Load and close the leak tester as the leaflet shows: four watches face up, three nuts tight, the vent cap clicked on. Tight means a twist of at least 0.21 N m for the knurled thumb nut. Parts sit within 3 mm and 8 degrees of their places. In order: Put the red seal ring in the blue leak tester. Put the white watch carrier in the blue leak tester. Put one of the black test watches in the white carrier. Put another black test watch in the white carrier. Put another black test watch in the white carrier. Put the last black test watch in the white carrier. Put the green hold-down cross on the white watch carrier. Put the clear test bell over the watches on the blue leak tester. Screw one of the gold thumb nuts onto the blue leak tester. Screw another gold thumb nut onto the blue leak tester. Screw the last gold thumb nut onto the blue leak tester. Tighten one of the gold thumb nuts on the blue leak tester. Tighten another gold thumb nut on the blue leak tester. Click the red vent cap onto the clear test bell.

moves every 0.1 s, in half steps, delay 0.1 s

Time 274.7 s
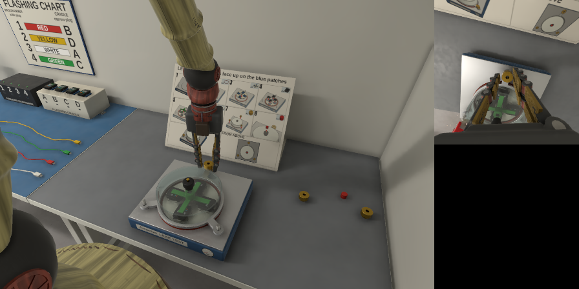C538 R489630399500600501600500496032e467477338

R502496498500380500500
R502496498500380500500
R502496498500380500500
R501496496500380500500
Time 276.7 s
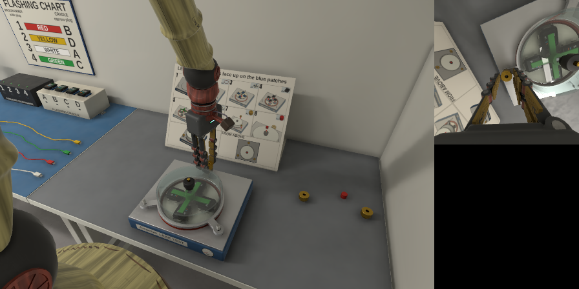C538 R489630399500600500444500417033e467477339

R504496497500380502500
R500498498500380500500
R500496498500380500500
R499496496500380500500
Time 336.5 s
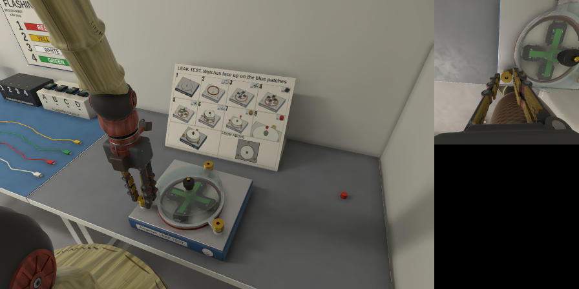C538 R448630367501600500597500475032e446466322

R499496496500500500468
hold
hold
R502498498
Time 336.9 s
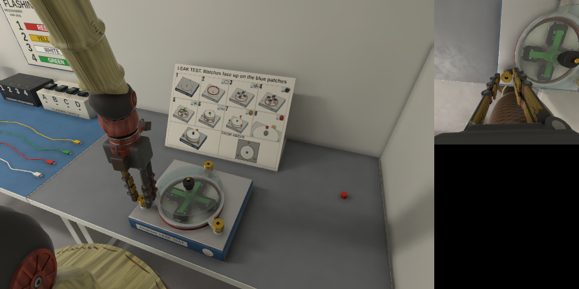C538 R448630367501600500597499476031e446466321

hold
hold
hold
hold
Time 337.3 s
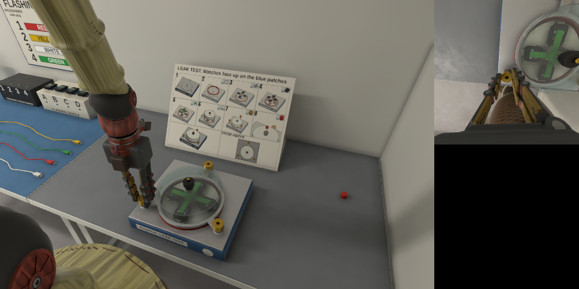C538 R448630367500600500597500475026e446466322

hold
hold
R502498498500546500500
R502498498500594500500
R502498498500620500500
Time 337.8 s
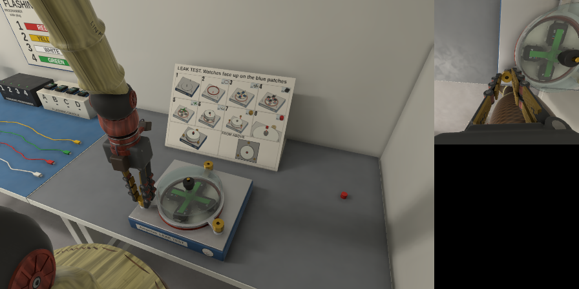C538 R448630367500600500594500466025e446466322

R502498498500620500500
R502498498500620500500
R502498498500622500500
R502498498500622498500
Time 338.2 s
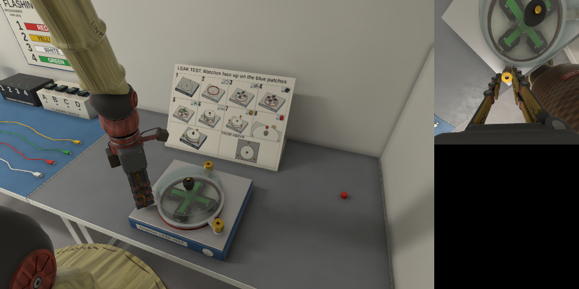C538 R448630367500600500539500408025e446466322

R502498498500620498500
R502498498500618500500
R500498500500620500500
R500498500500620500500
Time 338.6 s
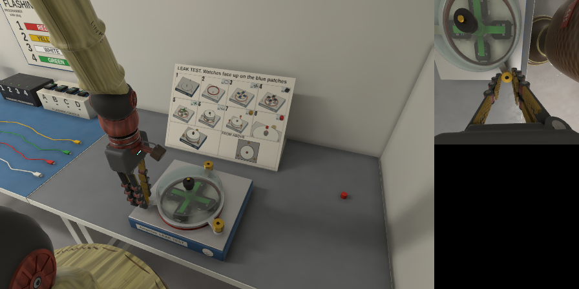C538 R448630367501600500467500406025e446466322

R500498498500620500500
R502498498500620500500
R502498498500620500500
R504498497502620500500
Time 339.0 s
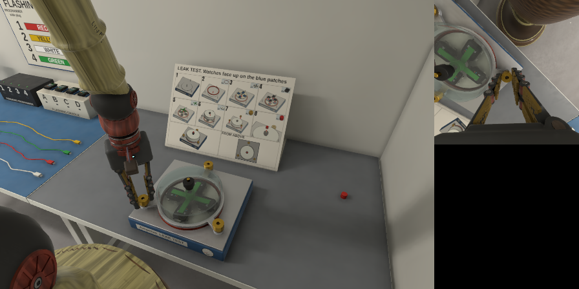C538 R448630366500600499404500471025e446466322

R504498497502620500500
R504498497500620500500
R504498497500620500500
R503498495500620500500
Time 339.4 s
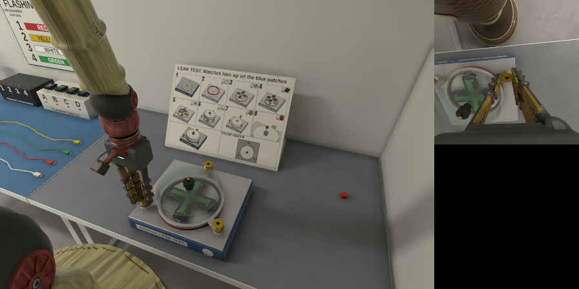C538 R448630366499600499410500543025e446466322

R503498495500620498500
R501498496500620498500
R501498496500620498500
R501498496500620498500
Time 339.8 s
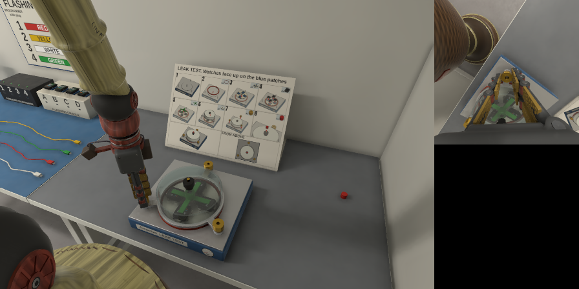C538 R448630366499600500481500598025e446466322

R501498496500620498500
R501498496500620500500
R501498496500620500500
R502498498500620500500
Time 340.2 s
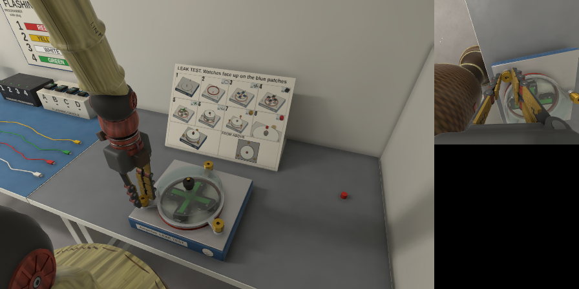C538 R448630366499600501561500580025e446466321

R502498498498612500515
R502498498498574500507
hold
hold
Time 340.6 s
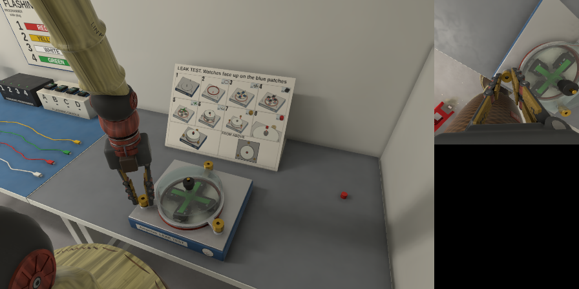C538 R448630367500600500598500519026e446466322

R500496498500492500500
R500496498500456500500
R502498498502416500500
R502498498502394500500
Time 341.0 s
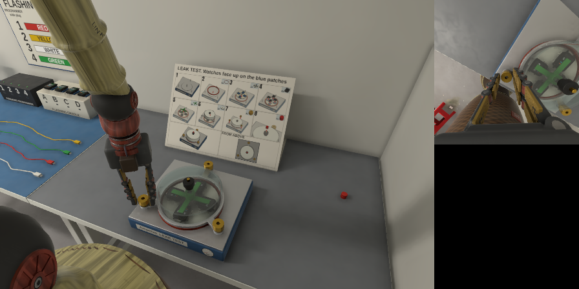C538 R448630367500600500596500528032e446466322

R502498498500388500500
R502496500500388500500
R502498498500388500500
R499498496500388500500
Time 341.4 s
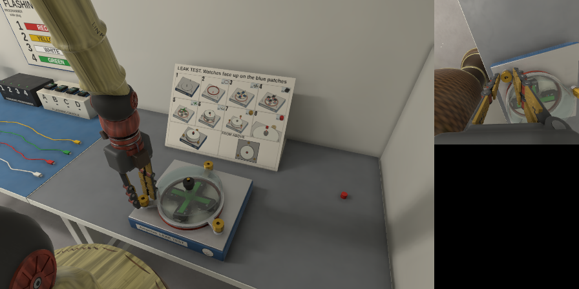C538 R448630367500600500550500586032e446466322

R499498496500388500500
R500496498500388500500
R502496498500390500500
R502496498500390500500
